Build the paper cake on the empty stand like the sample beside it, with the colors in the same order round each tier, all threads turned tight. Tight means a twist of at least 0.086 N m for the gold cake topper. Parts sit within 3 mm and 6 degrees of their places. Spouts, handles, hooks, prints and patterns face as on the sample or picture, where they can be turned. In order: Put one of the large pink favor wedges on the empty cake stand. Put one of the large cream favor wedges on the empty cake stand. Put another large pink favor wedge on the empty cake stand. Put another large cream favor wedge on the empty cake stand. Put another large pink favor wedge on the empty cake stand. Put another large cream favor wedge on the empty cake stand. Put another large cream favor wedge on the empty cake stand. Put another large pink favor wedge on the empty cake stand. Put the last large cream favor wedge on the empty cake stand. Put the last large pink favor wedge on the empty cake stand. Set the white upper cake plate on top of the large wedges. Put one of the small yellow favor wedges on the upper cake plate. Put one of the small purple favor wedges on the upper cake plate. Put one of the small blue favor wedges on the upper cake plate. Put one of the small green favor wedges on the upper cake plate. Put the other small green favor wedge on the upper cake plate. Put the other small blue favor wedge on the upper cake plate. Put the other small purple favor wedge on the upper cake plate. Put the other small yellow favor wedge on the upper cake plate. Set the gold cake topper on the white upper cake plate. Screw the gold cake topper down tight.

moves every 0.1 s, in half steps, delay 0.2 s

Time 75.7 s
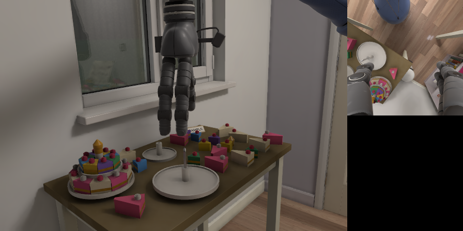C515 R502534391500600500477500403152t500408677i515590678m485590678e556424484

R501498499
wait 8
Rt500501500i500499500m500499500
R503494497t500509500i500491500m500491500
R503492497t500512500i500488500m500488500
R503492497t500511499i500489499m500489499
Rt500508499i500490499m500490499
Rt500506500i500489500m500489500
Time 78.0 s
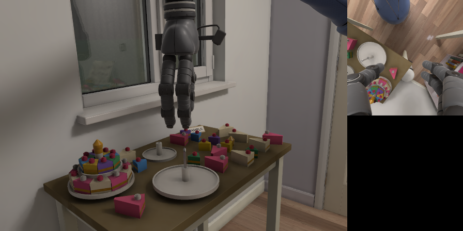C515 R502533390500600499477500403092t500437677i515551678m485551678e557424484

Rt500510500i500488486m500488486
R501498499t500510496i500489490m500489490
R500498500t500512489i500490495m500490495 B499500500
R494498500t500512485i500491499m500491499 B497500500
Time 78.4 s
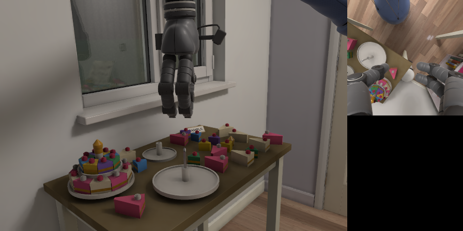C515 R502533390500600500477500403062t500449677i515534663m485534663e557424484

R490498501t500512486i500495500m500495500 B494500500
R484498501t500510492i500495500m500495500 B491500500
R482498501t500507497i500495500m500495500 B488500500
R477498502t500506500 B487500500
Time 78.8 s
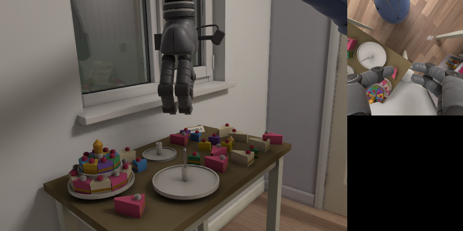C515 R502533391500600499477500403037t500465660i515525660m485525660e558424484

R476498503t500505500 B486500500
R473498506t500507500 B485500500
R473500506 B485500500
R476498503t500500499 B486500500
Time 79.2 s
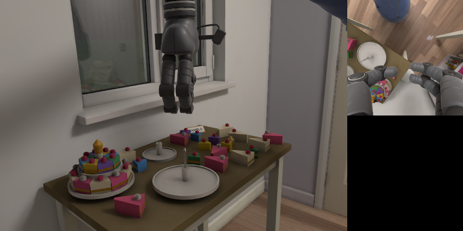C515 R502533390501600500477500403025t500473659i515520660m485520660e562425481

R479498501t500502499i500497499m500497499 B488500500
R482498501t500499500i500500499m500500499 B490500500
R487498501t500503499i500498499m500498499e499500490 B492500499
R493498501t500502501i500501501m500501501
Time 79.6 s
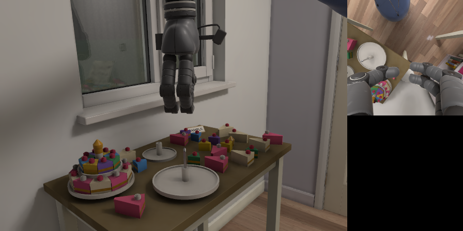C515 R502533390500600499477500403020t500476658i515519660m485519660e567426478

Ri500501501m500501501
Rt500501501
hold
hold
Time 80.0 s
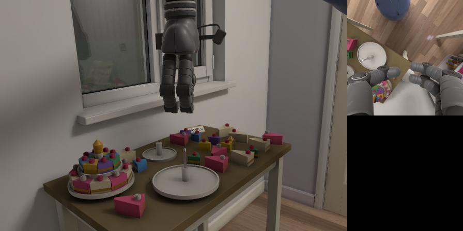C515 R502533391500600500477500403018t500478659i515519660m485519660e569426477

R503498497
R499504501
R493514507500502500500
R484530515
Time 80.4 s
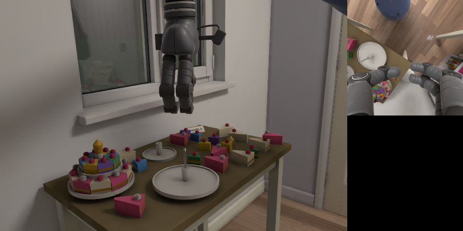C515 R502533391500600500477500403018t500479659i515520660m485520660e569426477

R475546523500504500500
R465562530500506500500
R459572535500508500500
R456578538500508503500e473552514
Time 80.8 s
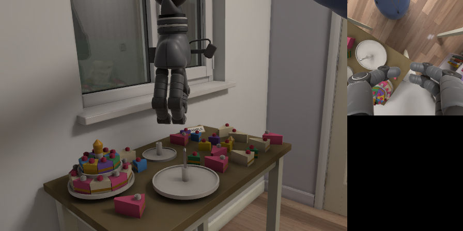C515 R496543396501600500474500404018t500479659i515520660m485520660e565433480

R457580539500510503500e473552514
R457580539500512500500e473558514
R456580541500512500500e471562513
R456582541500510503500e473564512
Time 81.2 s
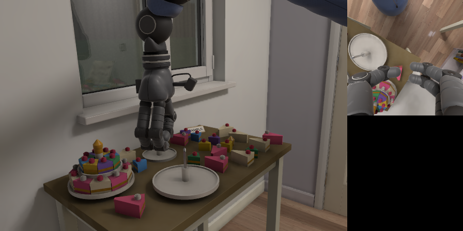C515 R487560405501600499466500406018t500479659i515520660m485520660e559443483

R456580538500510503500e474564510
R460580537500510503500e476564506
R460578534500508503500e477562502
R469570529501506501500
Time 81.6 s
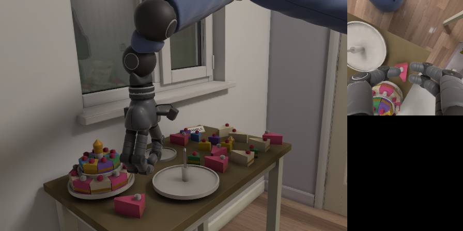C515 R478576413501600499460499408018t500479659i515520660m485520660e555453485

R475556520501504501500
R485536511
R494520505500502503500
R499508501
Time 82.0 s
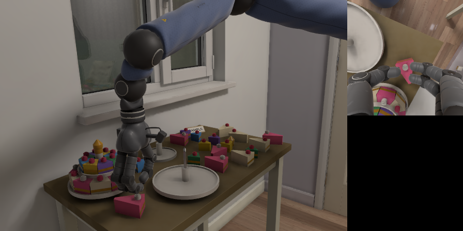C515 R471591419500600500457500410018t500479659i515520660m485520660e551465485

hold
R503500497500500500500
hold
hold
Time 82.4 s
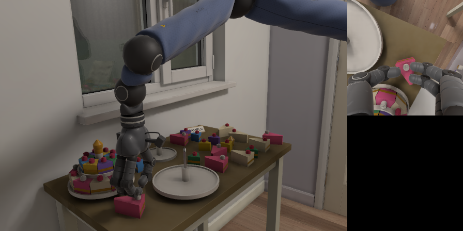C515 R471593419500600499456499410018t500479659i515520660m485520660e551466486

hold
R501504499
R500512497
R500522497
R500524497t500505500i500496500m500496500
R501520499i500495500m500495500
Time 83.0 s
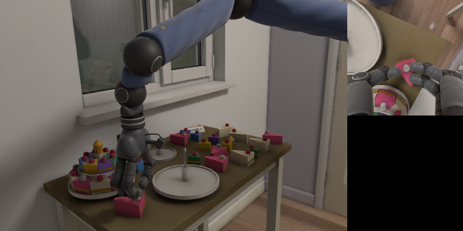C515 R471595419500600499456499410018t500479659i515520660m485520660e550468486

R501510499t500505500i500495500m500495500
Rt500504500i500495500m500495500
Ri500495500m500495500
R503500497t500498500i500495500m500500499
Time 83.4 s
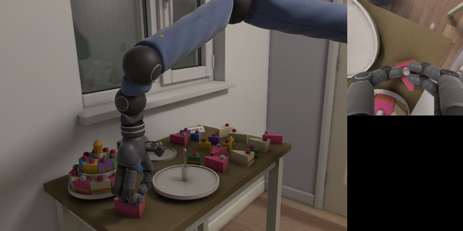C515 R471599419500600499456499410009t500483659i515515660m485515660e550471486

Ri500494499m500501499
Rt500501499i500499499m500498499
R501498499t500504498i500500499m500496499
R501496499t500505498i500499499
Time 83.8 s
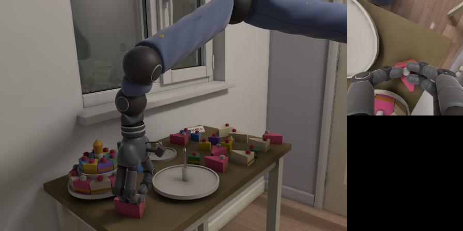C515 R471599419500600499456499410007t500483659i515510660m485514660e550471486

R501486499i500498498
R504474499e502486493
R511454500m500496498e507470499
R525438501500498500500i500498499
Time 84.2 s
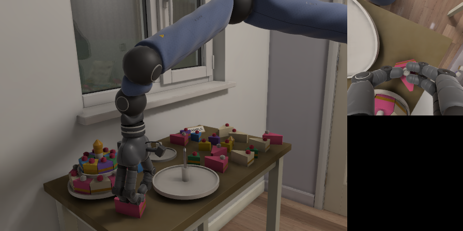C515 R471598419500600499456499410005t500484659i515511660m485513660e550470486

R551436508500492500500
R575444513500488500500t500504498
R594458516501484499500m500495498e527454559
R605470520501480499500t500505498i500497499e530456559
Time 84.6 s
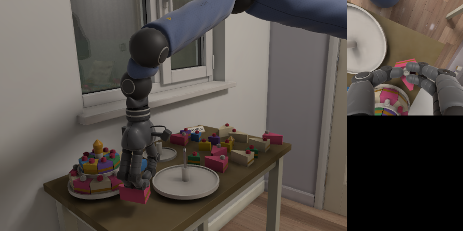C515 R476587420499600499458499409005t500484659i515510659m485513660e553461491

R611482523500474497500e530464562
R608486528500468497500e531470564
R602486542500464497500m500495497e536470568
R594488557500462497500e540472572
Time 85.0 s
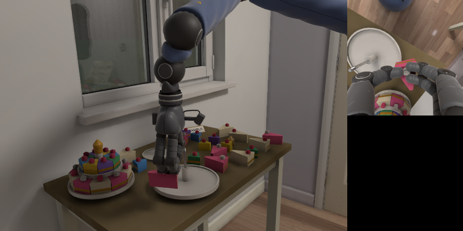C515 R498581424499600499472499404004t500485659i515510659m485513660e560451505

R575488575500464497500e544474580
R557488589500466497500e546478580
R536490600500468497500e548484581
R521494603501472499500e547492577
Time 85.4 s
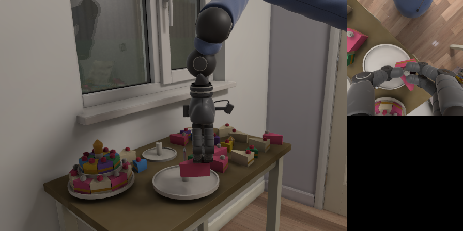C515 R517578436499600499498499400004t500485659i515510659m485513660e569444520

R513502594501480499500e540498564
R511508574501484499500
R507514546501490499500
R502514520501494499500
